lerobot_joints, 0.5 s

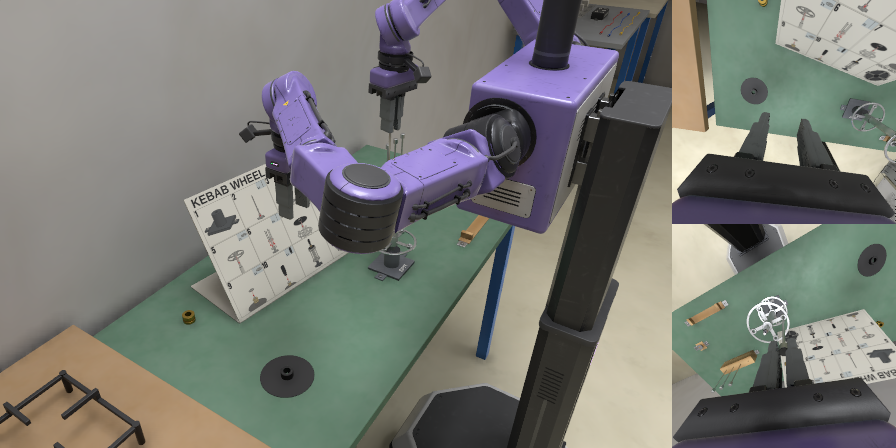R joints 138 10 73 108 -22 -85 123, 332 55 406, 1 0 -100, 24 97 1, 12. L joints 150 84 38 129 -45 -113 -100, 381 330 328, 0 1 -100, 0 -100 -1, 40. Torso joints 813. Base. Camera -180 1020 865, 47 -69 -55, -83 -56 0
{"right_j1.pos": 137.7, "right_j2.pos": 9.5, "right_j3.pos": 72.6, "right_j4.pos": 108.1, "right_j5.pos": -21.6, "right_j6.pos": -85.3, "right_j7.pos": 122.8, "right_grip.pos": 13, "left_j1.pos": 149.9, "left_j2.pos": 84.2, "left_j3.pos": 37.6, "left_j4.pos": 129.1, "left_j5.pos": -44.8, "left_j6.pos": -113.1, "left_j7.pos": -100.2, "left_grip.pos": 43, "t1.pos": 813.1, "forward.pos": 0.0, "left.pos": 0.0, "turn_left.pos": 0.0}

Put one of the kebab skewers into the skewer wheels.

{"right_j1.pos": 132.5, "right_j2.pos": 7.8, "right_j3.pos": 69.6, "right_j4.pos": 111.2, "right_j5.pos": -30.9, "right_j6.pos": -78.0, "right_j7.pos": 123.9, "right_grip.pos": 0, "left_j1.pos": 149.8, "left_j2.pos": 84.2, "left_j3.pos": 37.5, "left_j4.pos": 129.1, "left_j5.pos": -44.9, "left_j6.pos": -113.0, "left_j7.pos": -100.3, "left_grip.pos": 43, "t1.pos": 813.8, "forward.pos": 0.0, "left.pos": 0.0, "turn_left.pos": 0.0}
